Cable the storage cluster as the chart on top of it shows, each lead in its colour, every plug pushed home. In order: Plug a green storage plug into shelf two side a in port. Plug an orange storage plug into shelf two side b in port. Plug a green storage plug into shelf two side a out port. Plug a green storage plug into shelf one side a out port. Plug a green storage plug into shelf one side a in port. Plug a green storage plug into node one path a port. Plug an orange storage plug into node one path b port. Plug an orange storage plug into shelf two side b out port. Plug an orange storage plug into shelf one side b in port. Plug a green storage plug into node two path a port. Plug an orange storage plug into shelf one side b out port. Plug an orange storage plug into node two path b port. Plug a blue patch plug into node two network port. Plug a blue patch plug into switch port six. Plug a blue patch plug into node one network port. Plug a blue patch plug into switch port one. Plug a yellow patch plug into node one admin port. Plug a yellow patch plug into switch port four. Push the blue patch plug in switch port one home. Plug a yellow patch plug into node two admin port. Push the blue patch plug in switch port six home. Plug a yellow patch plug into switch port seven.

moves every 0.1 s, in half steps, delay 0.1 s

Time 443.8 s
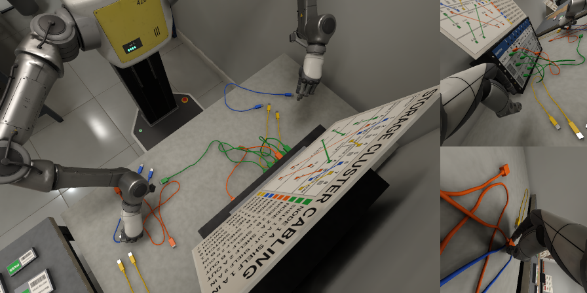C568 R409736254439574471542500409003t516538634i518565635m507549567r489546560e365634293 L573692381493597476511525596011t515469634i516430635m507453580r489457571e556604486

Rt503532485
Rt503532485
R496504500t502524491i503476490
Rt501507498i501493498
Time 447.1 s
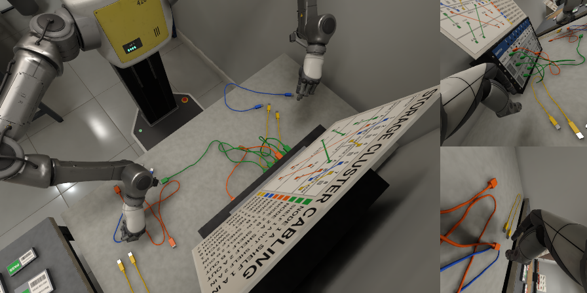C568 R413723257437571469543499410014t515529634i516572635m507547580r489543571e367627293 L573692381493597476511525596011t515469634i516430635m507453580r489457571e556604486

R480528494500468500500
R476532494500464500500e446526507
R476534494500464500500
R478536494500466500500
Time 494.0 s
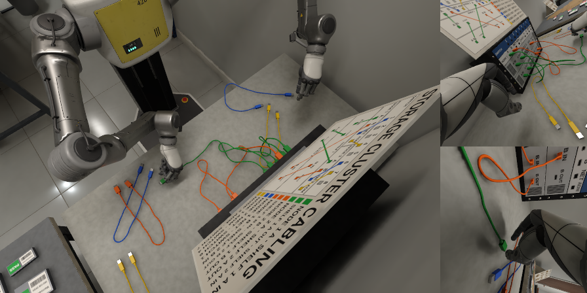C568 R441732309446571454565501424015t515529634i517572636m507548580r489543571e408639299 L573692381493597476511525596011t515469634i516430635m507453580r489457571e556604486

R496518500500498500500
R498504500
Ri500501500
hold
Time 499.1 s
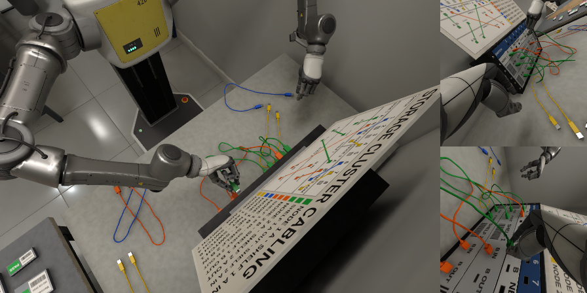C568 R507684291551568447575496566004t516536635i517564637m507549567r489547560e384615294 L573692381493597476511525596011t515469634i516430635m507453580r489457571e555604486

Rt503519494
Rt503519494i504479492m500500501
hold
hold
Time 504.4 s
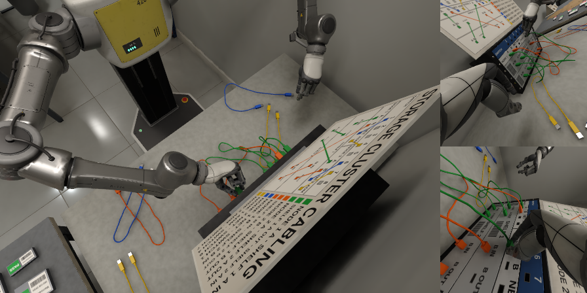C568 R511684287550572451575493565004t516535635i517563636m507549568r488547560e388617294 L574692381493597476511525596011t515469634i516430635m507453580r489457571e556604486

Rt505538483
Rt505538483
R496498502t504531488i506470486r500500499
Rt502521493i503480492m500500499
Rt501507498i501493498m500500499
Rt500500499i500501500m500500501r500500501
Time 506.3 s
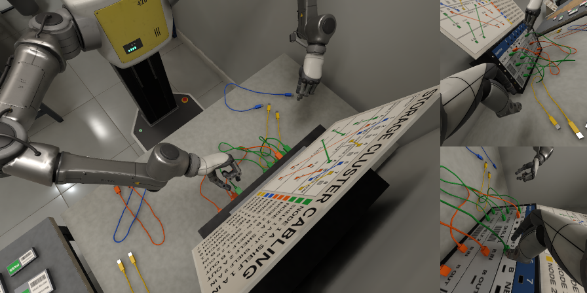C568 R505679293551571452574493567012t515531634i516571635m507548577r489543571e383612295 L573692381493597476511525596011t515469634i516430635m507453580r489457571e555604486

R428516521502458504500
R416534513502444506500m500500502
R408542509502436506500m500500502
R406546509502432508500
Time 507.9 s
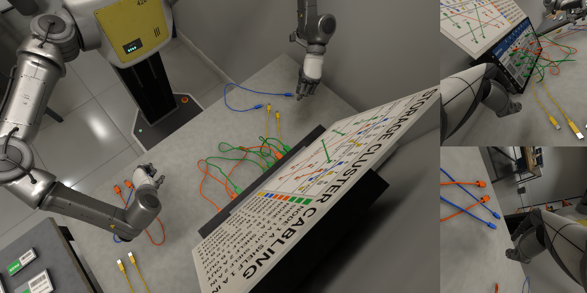C568 R436714307531583547417500555012t515531634i516570635m507547580r489543572e372630293 L573692381493597476511525596011t515469634i516430635m507453580r489457571e556604486

R438536511494446504500
R454526509496460502500
R468516506496474502500
R482508502498486502500
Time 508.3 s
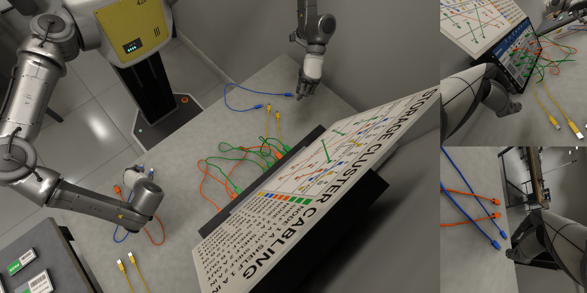C568 R424721309513585552403501523012t515531634i516570635m507547580r489543572e374630293 L573692381493597476511525596011t515469634i516430635m507453580r489457571e556604486

R494502502
hold
hold
R498516506t500498500i500502500
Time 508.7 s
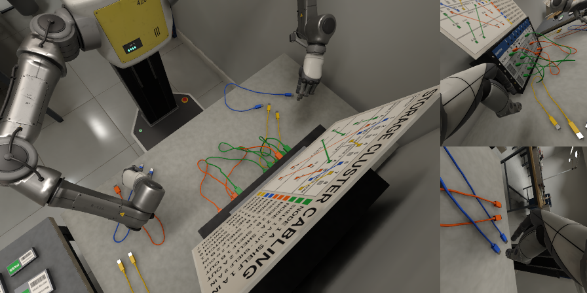C568 R423721309510585552402500519012t515531634i516570635m507547580r489543572e375630293 L573692381493597476511525596011t515469634i516430635m507453580r489457571e556604486

R500538512
R500554516498500498500
R500558518
R500550512
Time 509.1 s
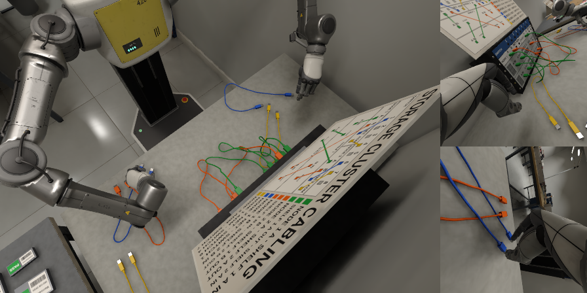C568 R423732312510585551402500519015t515529634i516572635m507548580r489543572e377637293 L573692381493597476511525596011t515469634i516430635m507453580r489457571e556604486

R500536506e520522502
R498518502
hold
hold
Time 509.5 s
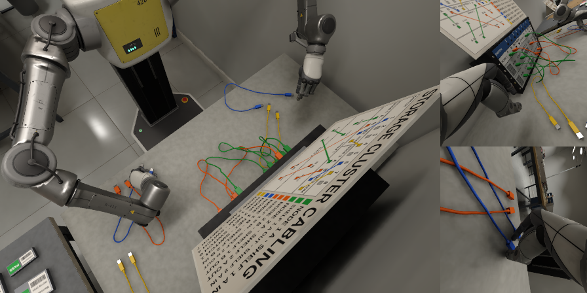C568 R423736313510585551402500519015t515529634i516572635m507548580r489543572e379639293 L573692381493597476511525596011t515469634i516430635m507453580r489457571e556604486

hold
Rt500503500i500500501
Rt501506500i500497501
Ri500496500
Rt501505500i501494500
Rt501505500i501493500
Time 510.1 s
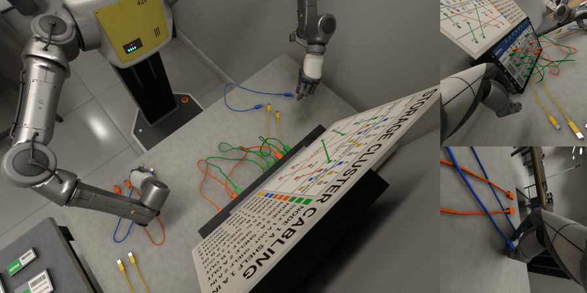C568 R423736312510585551402500519010t516533634i516571636m507548580r489543572e379639293 L573692381493597476511525596011t515469634i516430635m507453580r489457571e556604486

hold
Rt501505500i501491499
Rt501505500i502490499
Rt501505500i502489499
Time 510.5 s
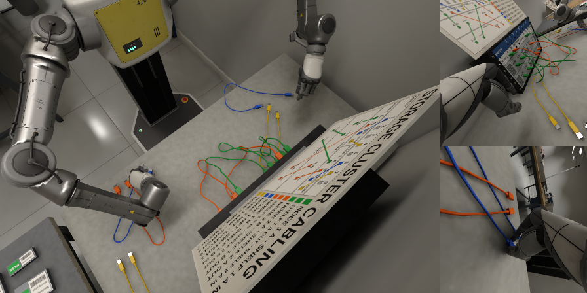C568 R423736312510585551402500519004t516538635i516569637m507548580r489543572e379639293 L573692381493597476511525596011t515469634i516430635m507453580r489457571e556604486

Rt501505500i502488499
Rt500502499i501491498
Rt501512496i503482494m500499498r500500498
Rt502521491i505473488m500500496r500500497
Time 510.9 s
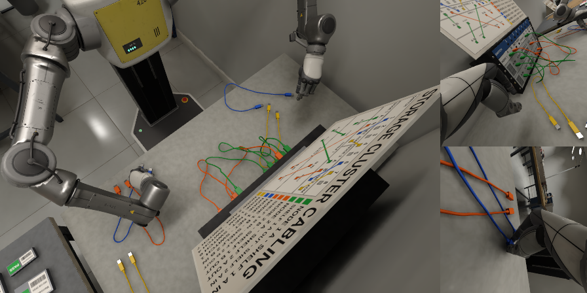C568 R423736312510585551402500519000t517540635i516566638m507548580r489543572e379639293 L573692381493597476511525596011t515469634i516430635m507453580r489457571e556604486

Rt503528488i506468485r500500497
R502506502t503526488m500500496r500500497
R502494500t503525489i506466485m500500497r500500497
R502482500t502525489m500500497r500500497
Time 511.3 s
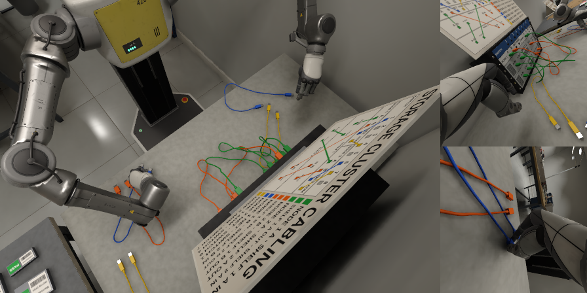C568 R423736313510585551402500519000t517543634i517566637m507547576r489544568e379639293 L573692381493597476511525596011t515469634i516430635m507453580r489457571e556604486

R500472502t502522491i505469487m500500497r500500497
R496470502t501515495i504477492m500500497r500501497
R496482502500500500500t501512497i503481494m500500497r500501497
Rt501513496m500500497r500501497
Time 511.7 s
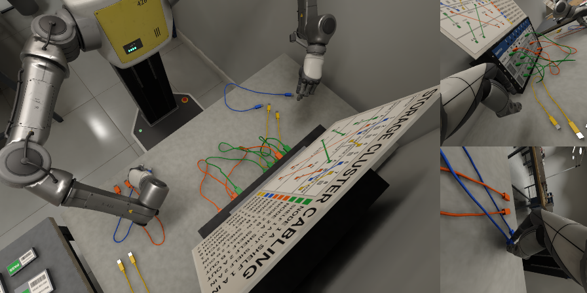C568 R423731313511586551402501519000t517540634i517565637m507548572r489544564e377636293 L573692381493597476511525596011t515469634i516430635m507453580r489457571e555604486

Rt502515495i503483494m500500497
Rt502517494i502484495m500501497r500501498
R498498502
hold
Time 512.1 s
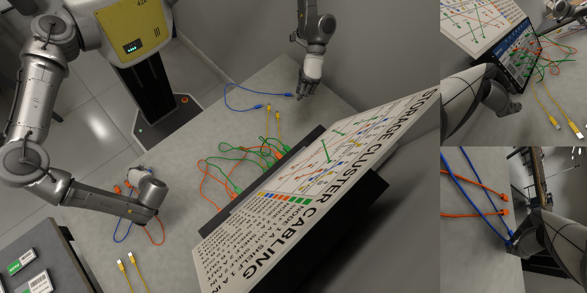C568 R423731312510585551402500519001t516539635i518563637m507548569r489545561e377636293 L573692381493597476511525596011t515469634i516430635m507453580r489457571e556604486

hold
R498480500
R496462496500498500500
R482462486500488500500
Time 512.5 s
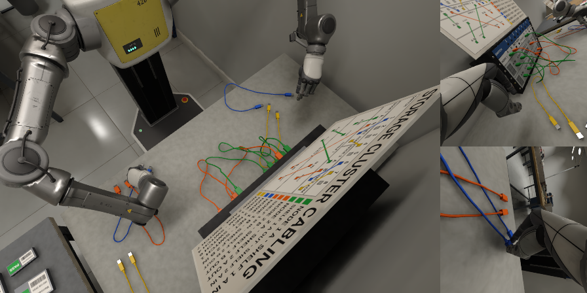C568 R423728312510585551402501519001t517540635i517564637m507549568r489546561e376633293 L573692381493597476511525596011t515469634i516430635m507453580r489457571e556604486

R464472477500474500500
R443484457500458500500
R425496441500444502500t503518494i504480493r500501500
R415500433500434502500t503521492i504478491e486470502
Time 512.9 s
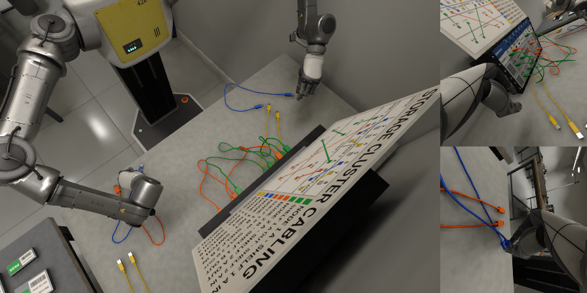C568 R416723307501585552400501501001t517540635i517564637m507549568r489546561e374629293 L573692381493597476511525596011t515469634i516430635m507453580r489457571e555604486

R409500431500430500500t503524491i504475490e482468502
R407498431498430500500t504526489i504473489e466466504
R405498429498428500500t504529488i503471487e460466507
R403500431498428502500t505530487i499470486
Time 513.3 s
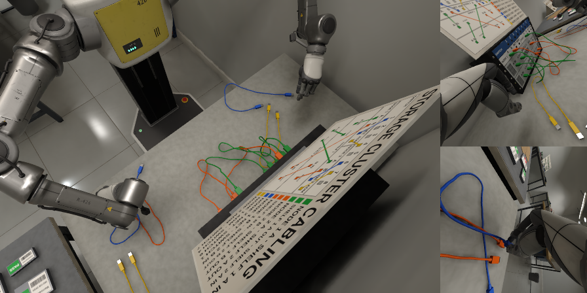C568 R396723292477585547412501453000t517540635i524563637m507549568r489546561e367622294 L573692381493597476511525596011t515469634i516430635m507453580r489457571e556603486

R405500431498428502500t505529487
R407500433498430500500t505529488i506470487
R413502439498434500500
R429514453496448500500
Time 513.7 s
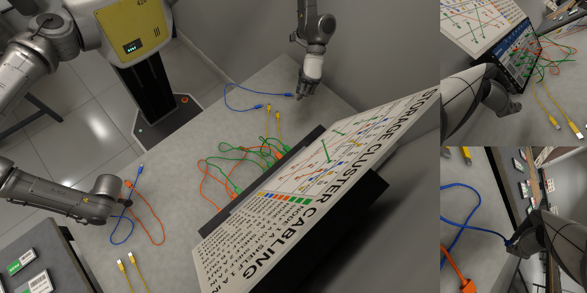C568 R375723276456585529447501415000t517540635i517563637m507549568r489546561e353615297 L573692381493597476511525596011t515469634i516430635m507453580r489457571e556604486

R450528467498464500500
R474538482498480500500
R490542494498492500500
R498538500
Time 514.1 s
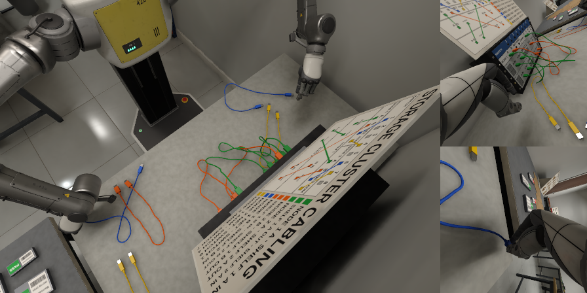C568 R363730268449585514474501403000t517540635i517563637m507549568r489546561e346616299 L573692381493597476511525596011t515469634i516430635m507453580r489457571e556604486

R498532502t504522491i504477491r500500499e524520490
R500518502t504515495i503485495
Rt504515495
R500502502t505520493i503483494
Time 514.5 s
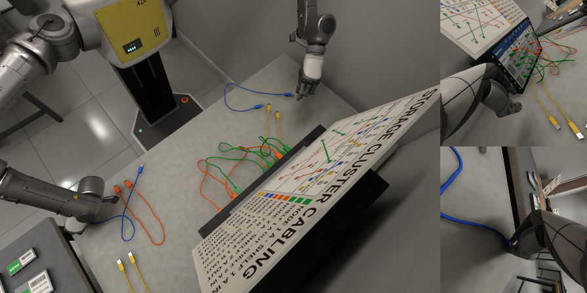C568 R363735268449585514474500403001t517539635i517563637m507549568r489546560e349619298 L573692381493597476511525596011t515469634i516430635m507453580r489457571e556604486

Rt505522492i503479493
Rt504518494i502483494
Rt501506498i501494498
Rt500499500i501500500
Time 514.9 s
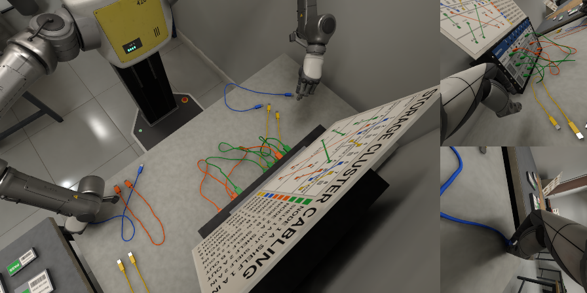C568 R363735268449585513474500403001t517539635i517563637m507549568r489546560e349619298 L573692381493597476511525596011t515469634i516430635m507453580r489457571e556604486

Ri501501500
Rt500499500i500501500
Ri500501500
Rt500498500i500503500
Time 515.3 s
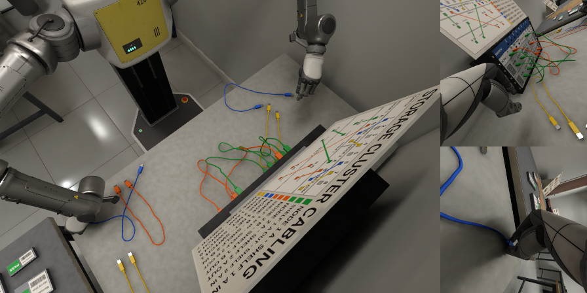C568 R363736268449585513474500403004t516537635i517565637m507549568r489546560e349619297 L573692381493597476511525596011t515469634i516430635m507453580r489457571e556604486

Rt499495499i499506499m500499503r500499503
Rt499493499i499509498m500498505r500498505
Rt499493499m499499508r500499507
Rt499496500i499503500m499499507r500499506
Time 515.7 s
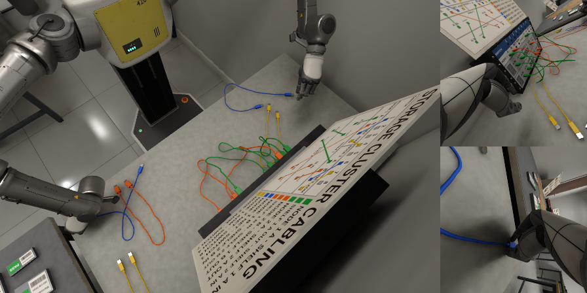C568 R363736268450585514474500403010t516532634i517570636m507547570r489545562e349619297 L573692381493597476511525596011t515469634i516430635m507453580r489457571e556604486

Rt500499500i500499500m500501504r500499506
R500496502m500500502
R506480500i500498500m500500502r500499503
R516460496m500500502
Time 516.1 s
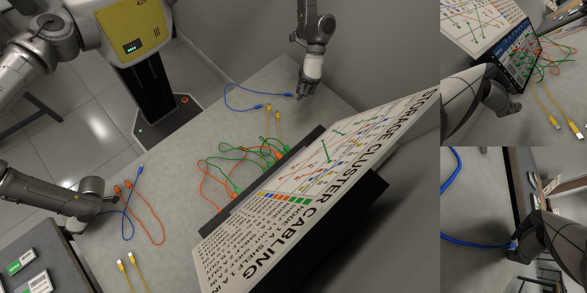C568 R363735268449585514474500403015t515529634i516573635m507547577r489544570e349618298 L573692381493597476511525596011t515469634i516430635m507453580r489457571e556604486

R524444494500504500500m500500502
R528440494498512498500m500500502
R530452496496528496500m500500502
R528470498496544496500
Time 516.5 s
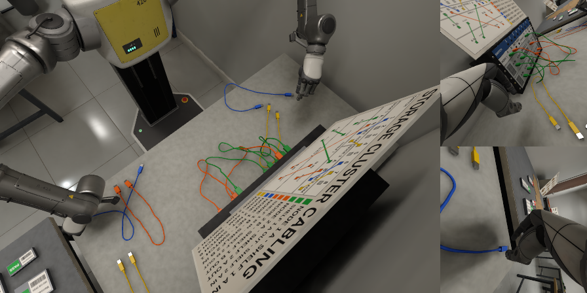C568 R369724266452586516468499405015t515529634i516573636m507546579r489543571e348613299 L573692381493597476511525596011t515469634i516430635m507453580r489457571e556604486

R530480498496558496500
R532482500494566496500
R536482499492568496500
R534482500490570496500
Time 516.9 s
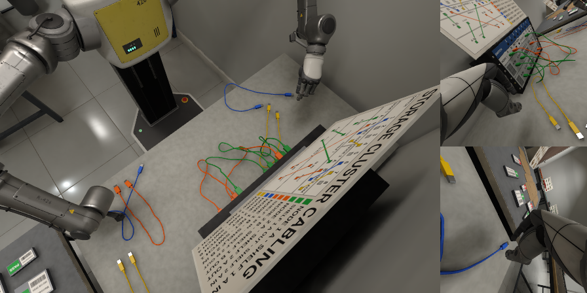C568 R375720266463588529435498424015t515529634i516573636m507547580r489543571e354615297 L573692381493597476511524596011t515469634i516430635m507453580r489457571e556604486

R532482502490570498500e540518489
R532482502490568500500
R532480502490568502500
R532482504492568502500
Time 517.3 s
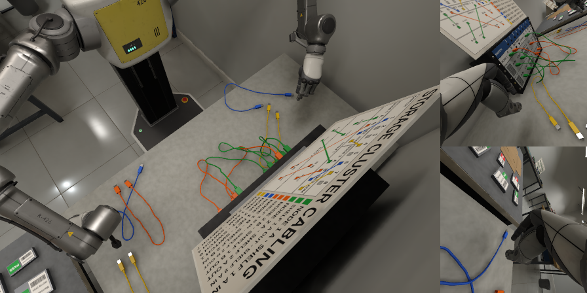C568 R384716266482591537406494467015t515529634i516573636m507547580r489543571e361618295 L573692381493597476511525596011t515469634i516430635m507453580r489457571e556604486

R532482504492568502500
R532482504492568504500
R534482506492568506500
R534482506492568506500
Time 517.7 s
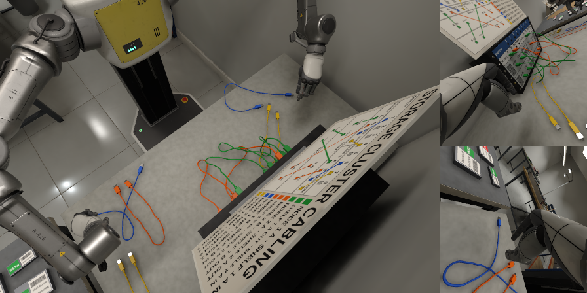C568 R392713267499594535402491519015t515529634i516573636m507547580r489543571e364623294 L573692381493597476511525596011t515469634i516430635m507453580r489457571e556604486

R534482504494568506500
R534482504494568508500
R534482506496568508500e504514500
R534482508498568508500e498510500
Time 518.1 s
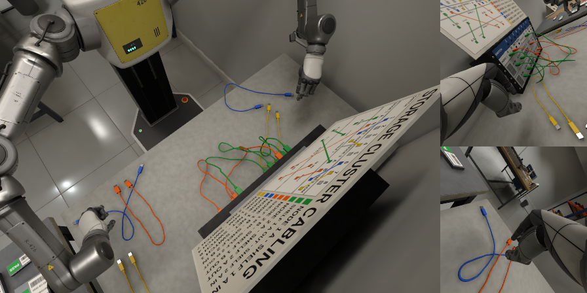C568 R402709267510596527430488570015t515529634i516573636m507547580r489543571e365627293 L573692381493597476511525596011t515469634i516430635m507453580r489457571e555604486

R536482505498570508500
R536482503498570508500
R534484506500568508500
R534482506502568508500
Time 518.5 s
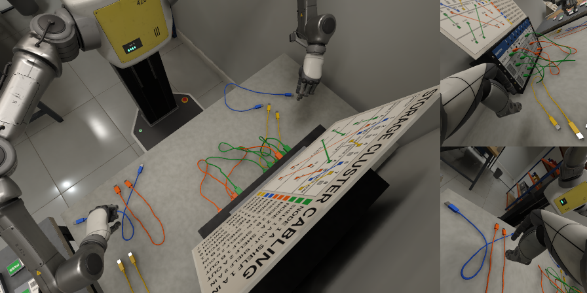C568 R409705267515597520469486594015t515529634i516573636m507547580r489543571e363628294 L573692381493597476511525596011t515469634i516430635m507453580r489457571e556604486

R536482505504568508500
R536482505504568506500
R538482505506568506500
R536480505506568506500e460486511
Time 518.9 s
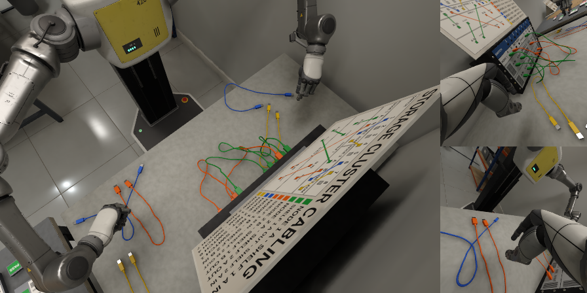C568 R417702268516598514520483597015t515529634i516573636m507547580r489543571e356628295 L573692381493597476511525596011t515469634i516430635m507453580r489457571e556604486

R536482505506568504500e458480513
R536482505506568502500e456478515
R536482503508568502500
R536482503508568502500
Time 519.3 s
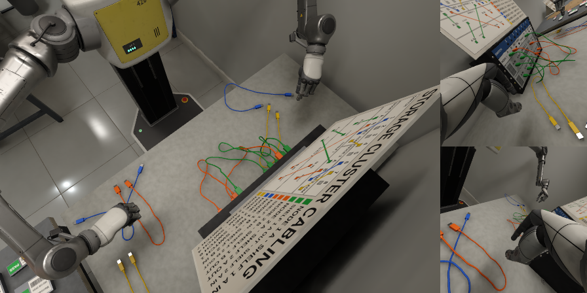C568 R426698268518598511565480573015t515529634i516573636m507547580r489543571e347623298 L573692381493597476511525596011t515469634i516430635m507453580r489457571e556604486

R534484506508566500500
R532484506506560498500
R524486506504546498500
R516488506502534498500
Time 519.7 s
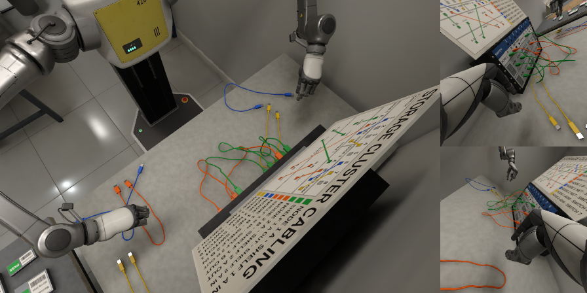C568 R434695268521597508592478533015t515529634i516573636m507547580r489543571e338620301 L573692381493597476511525596011t515469634i516430635m507453580r489457571e556604486

R510492504500522498500
R506496504500516498500
R508496506500522498500
R508498510500534498500
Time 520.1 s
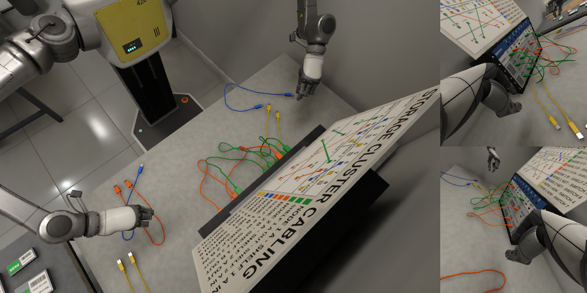C568 R437693269523597506596477514015t515529634i516573636m507547580r489543571e335618303 L573692381493597476511525596011t515469634i516430635m507453580r489457571e556604486

R502504516494550502500
R492510524488562506500
R486514530484562506500
R482516532482558508500e520444504
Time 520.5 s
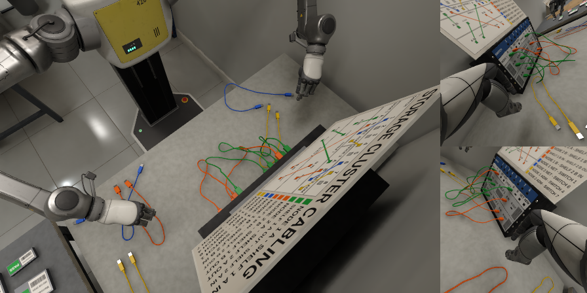C568 R437695272520598492594479475015t515529634i516573636m507547580r489543571e331609307 L573692381493597476511525596011t515469634i516430635m507453580r489457571e556604486

R476522530482560512500e526476494
R468534532484566520500e538510477
R468534534484570524500e557534463
R468536534488570528500
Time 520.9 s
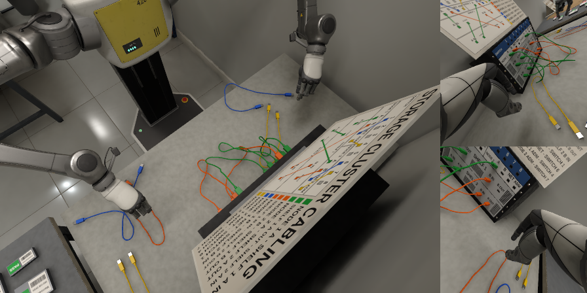C568 R432699277506597476579480441015t515529634i516573636m507547580r489543571e335606305 L573692381493597476511525596011t515469634i516430635m507453580r489457571e556604486

R470534534490570528500
R474532532492570528500
R474532530496568530500e632524468
R472534528500568530500e626522478
